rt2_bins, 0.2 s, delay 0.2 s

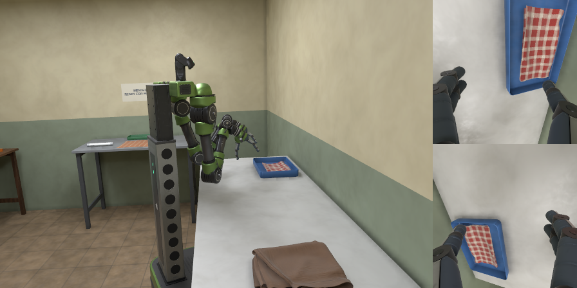R 423 -86 207, 29 -12 -95, -87 38 -31, 125, tips 0 -71 146, 12 71 147, -12 70 147. L 545 150 207, 28 -15 -95, 83 -45 32, 122, tips 0 70 146, 12 -69 147, -12 -69 147. Base. Camera -530 -1860 709, 38 90 -21, 92 -39 -4

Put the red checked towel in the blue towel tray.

0 123 127 129 127 127 128 0 128 128 128 128 128 128 128 128 128 124 127 129 127 126 128 0 128 128 128 128 128 128 128 128 128 128 128 128
